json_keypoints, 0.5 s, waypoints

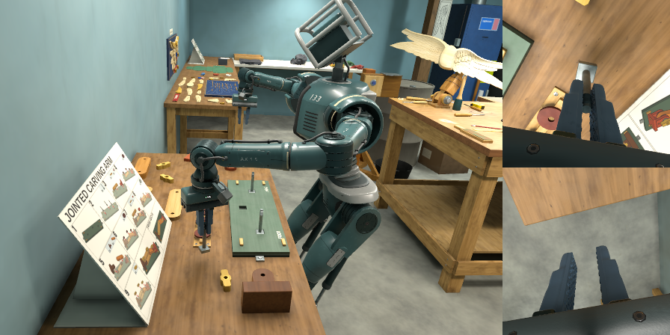R 274 -420 161, 2 0 -100, 99 -11 2, 22. L 511 399 100, -1 -1 -100, 96 29 -1, 9. Base. Camera 583 1257 631, -20 -90 -38, -98 19 6
{"right": {"points": [271.0, -419.5, 280.8, 252.8, -417.3, 160.4, 294.5, -422.0, 161.3]}, "left": {"points": [511.4, 399.8, 219.8, 524.7, 403.1, 99.8, 496.9, 394.8, 100.0]}, "base": [0.0, 0.0, 0.000]}

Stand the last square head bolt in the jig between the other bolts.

{"right": {"points": [270.8, -419.7, 280.7, 252.6, -417.5, 160.3, 294.4, -422.1, 161.2]}, "left": {"points": [431.9, 245.0, 223.2, 431.9, 237.5, 103.0, 412.0, 236.7, 104.7]}, "base": [0.0, 0.1, 0.000]}
